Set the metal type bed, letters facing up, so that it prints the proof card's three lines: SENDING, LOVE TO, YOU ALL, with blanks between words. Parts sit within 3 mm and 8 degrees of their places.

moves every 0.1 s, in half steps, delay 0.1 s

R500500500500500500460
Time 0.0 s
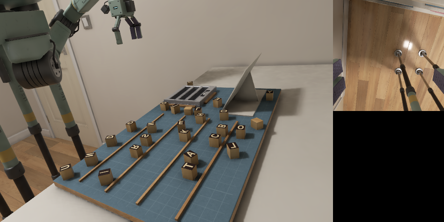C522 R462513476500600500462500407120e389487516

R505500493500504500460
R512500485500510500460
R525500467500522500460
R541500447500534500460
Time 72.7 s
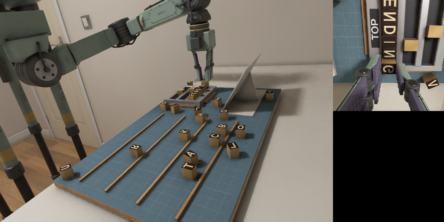C522 R526550442500600500416500554021e454505495

R499514502
R500514500
R500514500
hold
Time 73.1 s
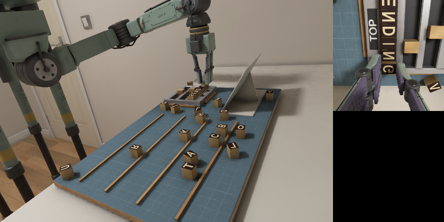C522 R526553442500600500416500554021e454506496

hold
hold
R501500498500500500510
R501500498500500500504
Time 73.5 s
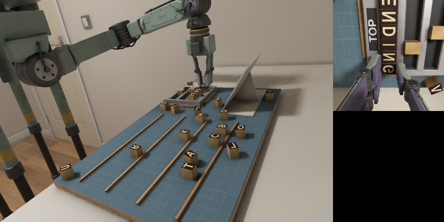C522 R526553442500600500416500554021e454507496

hold
hold
hold
hold
R499488502
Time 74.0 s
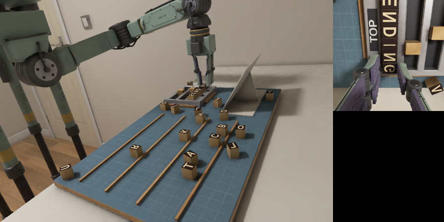C522 R526553442500600500416500554026e454507496

R498478499500498500505e499482497
R494480493500492500500
R485492482500482500500
R470500465500466500500
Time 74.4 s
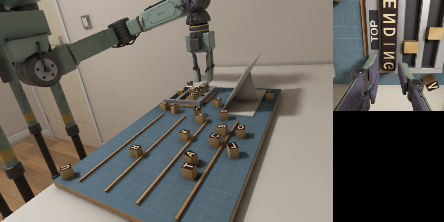C522 R525550442500600500415500552031e454504496

R457502448500450500500e499486497
R444502432500434500500e500482496
R433502422500422500500e503480491
R429502416499418502500e507476486
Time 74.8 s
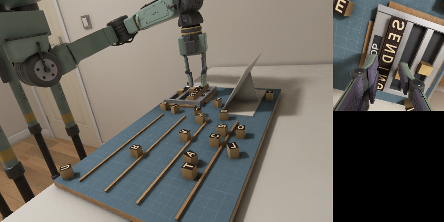C522 R517550432501600500402500520031e454502495

R427502415499416502500e510470480
R438502426499428502500e510470480
R448502438498438499500
R465500457498456499500
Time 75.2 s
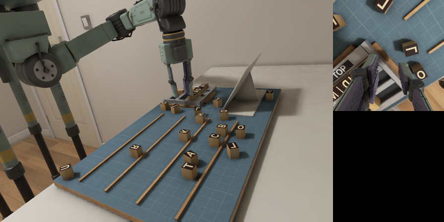C522 R502551415500600501407500464031e455496491

R477500475499474502500
R490500488499488502500
hold
hold
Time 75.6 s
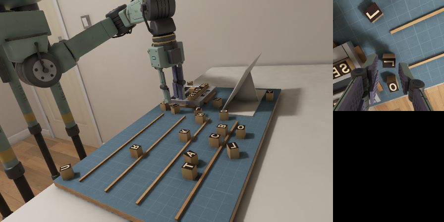C522 R497551408500600501417500444031e457493489

hold
R502514501499500502500
R502526501
R500526500
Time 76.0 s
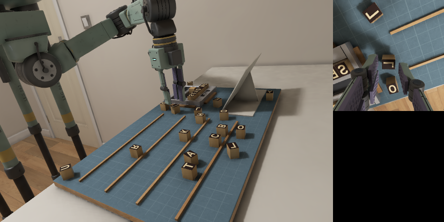C522 R497553408499600500417500444031e457494489

R498518499
hold
hold
hold
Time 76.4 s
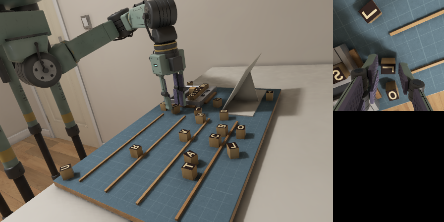C522 R497556408499600500417499444031e457497489

R500500500500498500483
hold
hold
hold
hold
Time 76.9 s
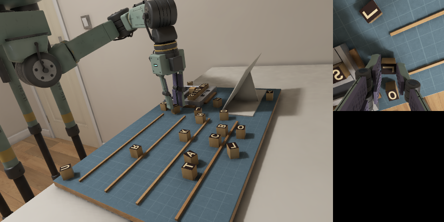C522 R497556408499600500418499443022e457496489

hold
hold
hold
hold
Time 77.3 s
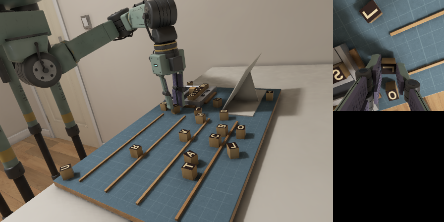C522 R497556408499600500418500443021e457496489

hold
R500484500e496488500
R501466503500502500500e494482500
R502450505500512500500e491478501
R504448512500524500500
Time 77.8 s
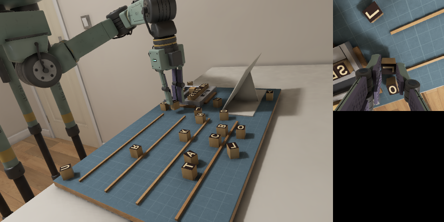C522 R497551408500600500417500444021e457494489

R511464523500546500500
R517486536500568500500e494524517
R520502544500590500500e492534523
R524504551501604498500e488538526
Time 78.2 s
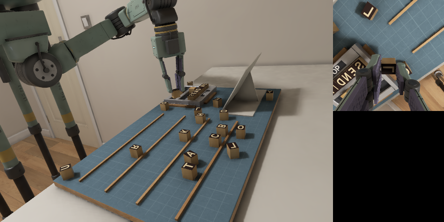C522 R499545414500600500402500481021e455495491

R521504548501596498500e490534520
R517504540503582499500e489524517
R510504529502560501500e487500512
R508502518500538500500e487480506
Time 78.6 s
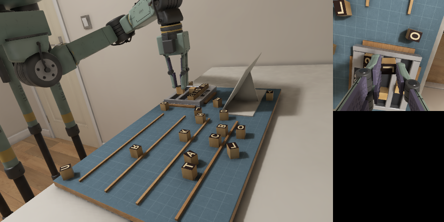C522 R503546424500600500410500544021e453502496

R505500508501516498500e490478503
R501500503
R498500499500500500500
hold
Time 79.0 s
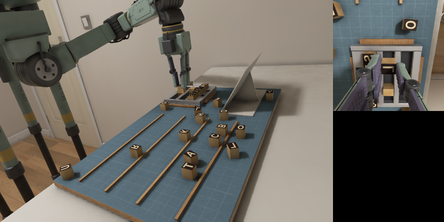C522 R504546425501600500416500554021e451499497

R500502500
R501512498
R500522496
R499526497
R500524500
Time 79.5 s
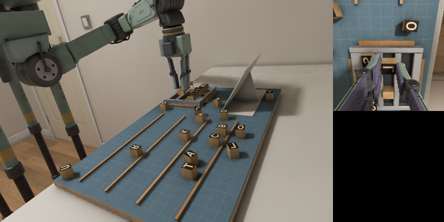C522 R504549425500600500416500554021e451500497

R500518500
R499514497
R497508497
R497504497
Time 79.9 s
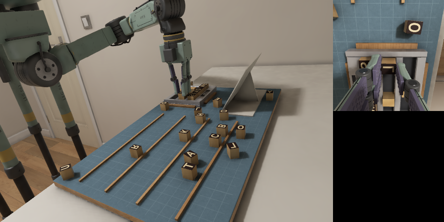C522 R504553425500600500416500554021e451503498

hold
hold
R500500500499502502510
R500500500499502502504
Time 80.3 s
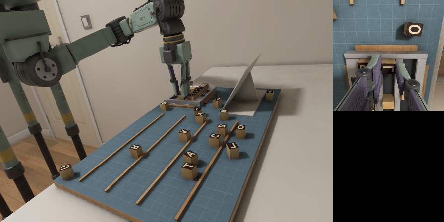C522 R503553424500600500416500554021e452503498

hold
hold
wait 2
R500488500
R498480499500500500505e497480497
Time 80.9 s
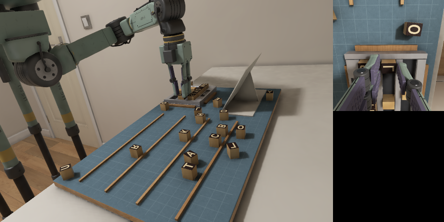C522 R503553424500600500416500555026e452503497

R488484493e496484499
R471494487500504500500
R447502476500508500500
R433504469500510500500
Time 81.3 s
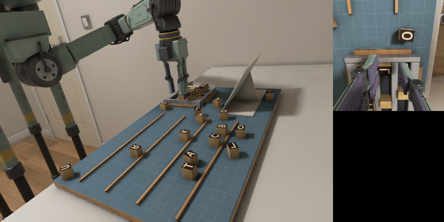C522 R499550422500600500417500556031e451501497

R442504472500510500500
R460502481500508500500e498494499
R480502490
hold
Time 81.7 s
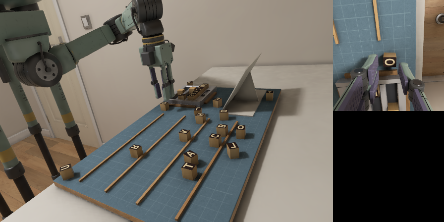C522 R488551417501600500421500561031e450501498

hold
hold
R501512503
R501524503
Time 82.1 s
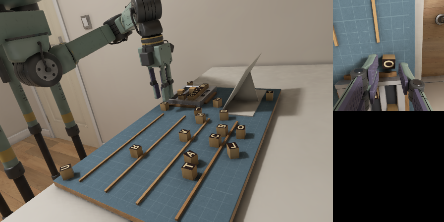C522 R488551417500600500421500561031e450501498

R499526502499500502500
R500518500
hold
hold
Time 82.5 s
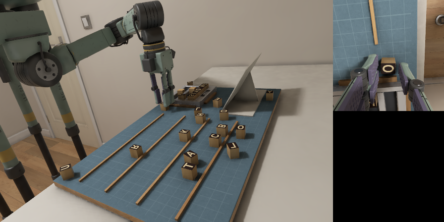C522 R488556417499600500421500561031e450503499

hold
R500500500500500500483
hold
hold
hold
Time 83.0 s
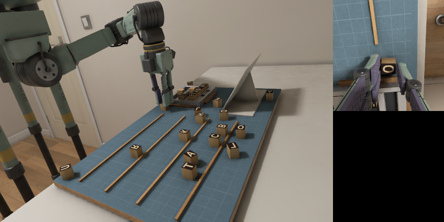C522 R488556417499600500421500561022e450504499

hold
hold
hold
hold
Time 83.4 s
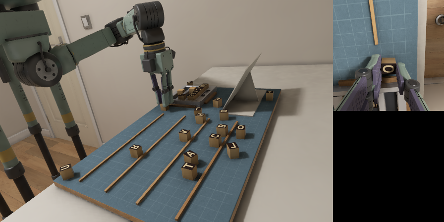C522 R488556417499600500421500561022e450504499

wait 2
R500484500500500500490
R502466501e497478497
R509450505
R519448513502496501500
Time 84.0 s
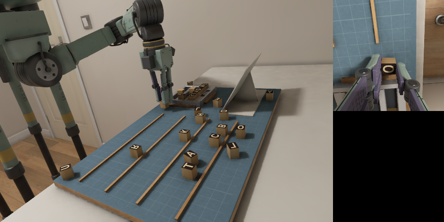C522 R489553417499600500421500561021e450502499

R538464525500494500500
R555486535500492500500
R564502541500490500500e499502502
R562506540501492498500e500500500
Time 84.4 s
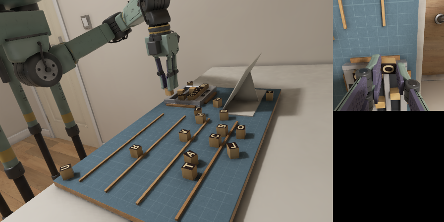C522 R496545422499600499419500558021e450499498

R545504529501494498500
R529502519501496498500
R514502507
hold
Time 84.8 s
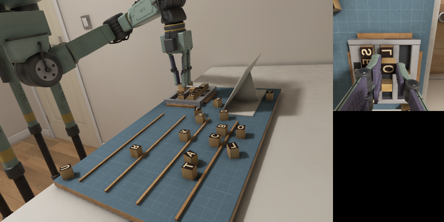C522 R506546429499600499416500554021e450500498

R500500500
hold
R500502500
R500512500500498500500
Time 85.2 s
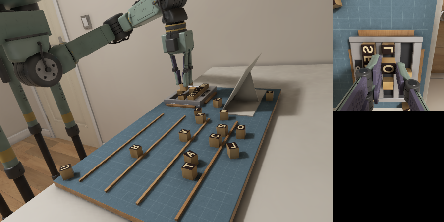C522 R506546429500600500416500554021e450500498

R501524498
R500528500
R500524500
R500518500
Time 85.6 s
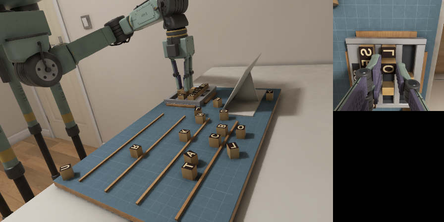C522 R506551429500600500415500553021e450502498

R499512497
R499508497
R497504497
hold
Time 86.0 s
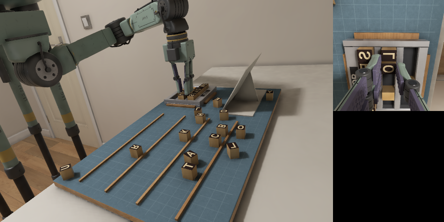C522 R506553428500600500415500553021e450504499

hold
hold
R500500500500500500510
R500500500500500500504
hold
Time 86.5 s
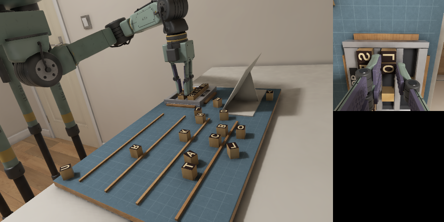C522 R506553428500600500415500553021e451504499

hold
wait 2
R500488500e498490499
R501478503500500500505e496482499
R502482511500496500500
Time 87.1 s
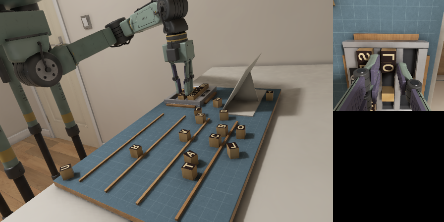C522 R506553428500600500415500553026e450503499

R506492524500490500500
R512500547500480500500
R519502571500472500500e469502525
R523504594500464500500e462498529
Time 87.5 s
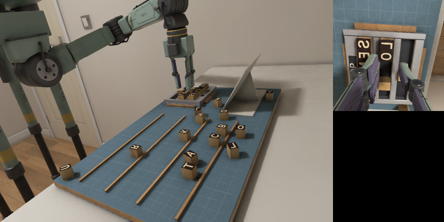C522 R507550433500600500412500547031e448502500

R526502603500460500500e459502530
R523504598500460500500e466502524
R521504582500466500500e475500516
R515502557502478501500
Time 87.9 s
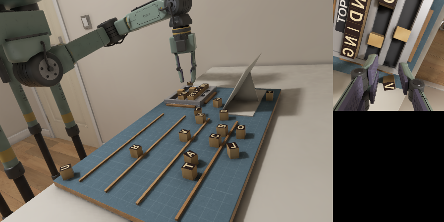C522 R512551454500600499402500521031e440503506

R510500538503486499500
R505500517
R500500504500498500500
hold
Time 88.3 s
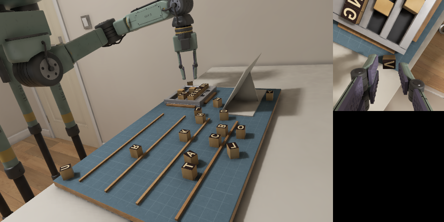C522 R514551463500600500400500509031e437503508

hold
R498512499501500498500
R497524501
R497524501
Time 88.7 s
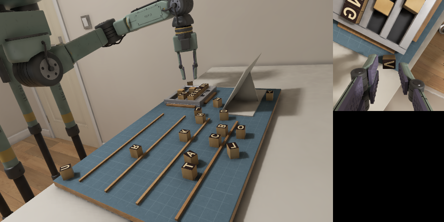C522 R514552463500600500400500509031e437503508

R500518500
R500510500
R500504500
hold
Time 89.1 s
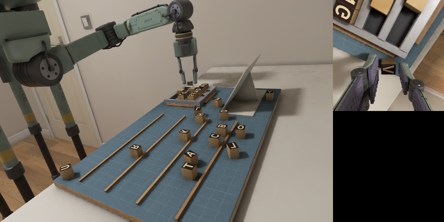C522 R514556463500600500400500509031e437506509

R500500500500500500483
hold
hold
hold
hold
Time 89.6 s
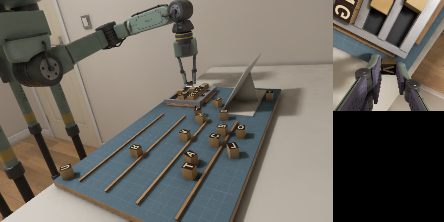C522 R514556463500600500400500509022e437506509

hold
hold
hold
hold
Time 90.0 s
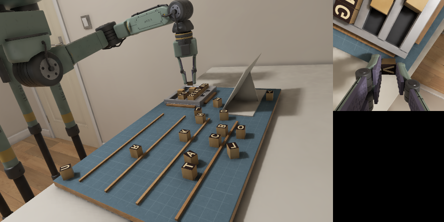C522 R514556463500600500400500509022e437506509

hold
R500484500
R500464500500498500500e500476496
R500448496500490500500
R497448490500478500500
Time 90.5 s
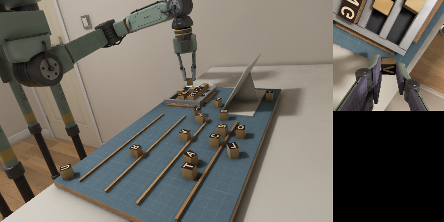C522 R514551463500600500400500507021e437504508

R498466482500458500500
R496488475500438500500e506476489
R494498466500416500500e504472489
R493500461500400500500e505470487
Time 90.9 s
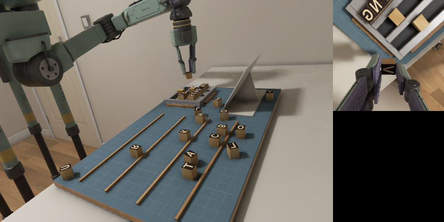C522 R513545459500600500404500472021e438498507

R492500459500392500500e507470486
R493502457498392499500e508468484
R493502457498392499500e506468483
R494502457498390499500e512486485
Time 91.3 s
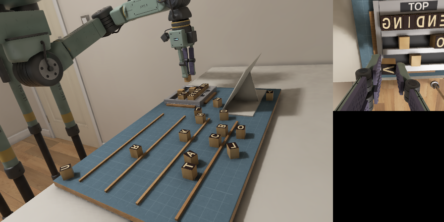C522 R512545450500600500451500413021e439491503

R494502459500392500500e514500490
R492502459500392500500e517498487
R492502459500394500500e519504488
R492502459499394497500
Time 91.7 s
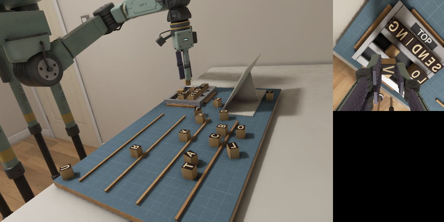C522 R510546441500600501526501403021e442489500

R494502464499406497500e515502488
R496500471500422500500e516508491
R497502480499446502500e513508494
R499500487500466500500
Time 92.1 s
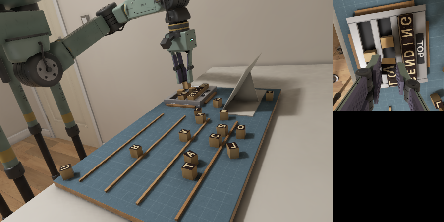C522 R509546434500600501578500438021e445490498

R498500495498484499500
hold
R500500500500500500500
hold
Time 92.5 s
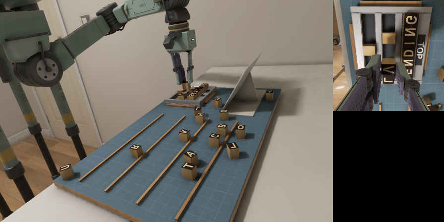C522 R509546433500600500584500446021e446490498

R502502501
R501512503
R502524501
R500528500
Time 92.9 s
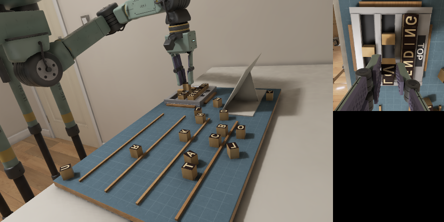C522 R509548433500600500584500446021e446490497

R500524500
R500518500
R498514499
R497510497
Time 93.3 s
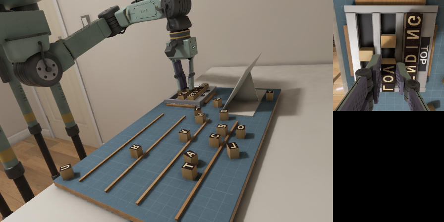C522 R509552433500600500584500446021e447492498

R500506496
R499500497
hold
hold
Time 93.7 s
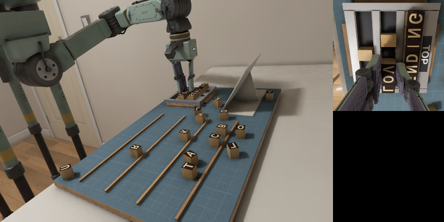C522 R509553432500600500584500446021e447493498

hold
R500500500500500500510
R500500500500500500504
hold
hold
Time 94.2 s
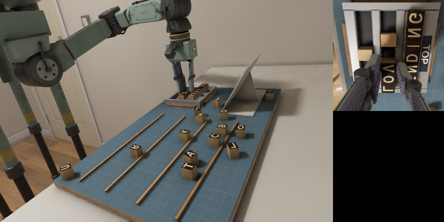C522 R509553432500600500584500446027e447493498

hold
hold
hold
R500488500
R501478498500502500505
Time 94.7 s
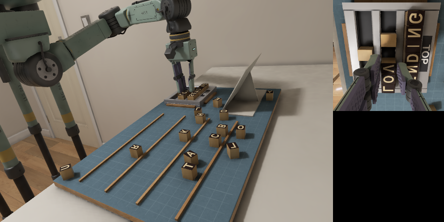C522 R509553432500600500584500446026e447493498

R504482495500508500500
R509492488500520500500
R516500480500542500500e521504482
R524502470500562500500e530510477
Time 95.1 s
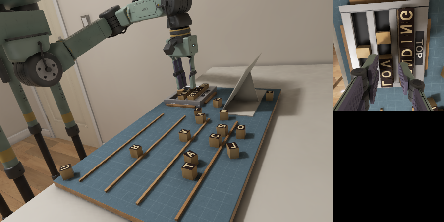C522 R510550431500600500578500437031e448493497

R531502462502580501500e542520468
R538502454500594500500e545524464
R540502451500600500500e548524458
R539502453500602500500e544522456
